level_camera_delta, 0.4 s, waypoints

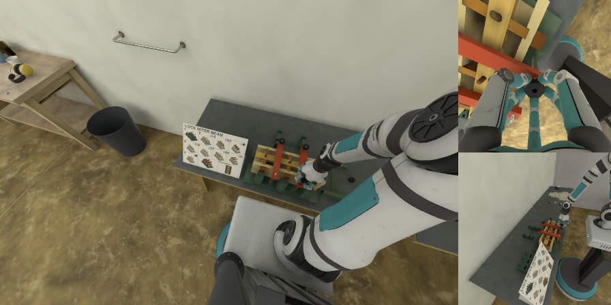R 373 728 270, 1 100 0, -69 0 -72, 29, tips 0 -22 145, 21 -6 146, 13 18 146, -14 18 146, -21 -7 146. Base. Camera 949, 0 86 50, 100 0 0

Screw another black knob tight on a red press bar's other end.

R500510500500500500485t500526483i461510470m477467469r522467470l536515470 B500500500
